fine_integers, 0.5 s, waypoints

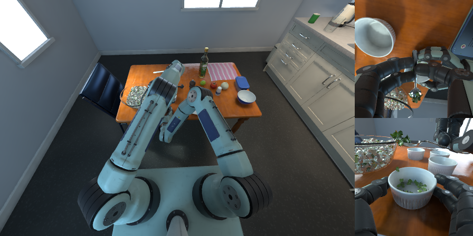R 677 91 782, 97 14 -21, 14 -99 0, 85, tips 0 -57 176, 15 52 178, -15 49 178. L 713 31 850, -3 23 -97, -97 -25 -3, 0, tips 0 13 159, 15 -8 160, -15 -8 160. Camera 42 -4 1576, 56 -3 -82, -5 -100 0
67673,9101,78161,-23720,-1683,-19148,8498,0,-5704,17605,1517,5158,17763,-1517,4930,17780,71330,3112,85019,-23509,18132,2437,0,0,1315,15851,1517,-808,15997,-1517,-845,16024

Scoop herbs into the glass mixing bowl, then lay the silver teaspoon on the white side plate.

67676,9148,78160,-23738,-1674,-19115,7058,0,-4713,17564,1517,4428,17714,-1517,4195,17720,72591,10032,86879,-23508,18123,2476,0,0,1026,15665,1517,-459,15786,-1517,-675,15882
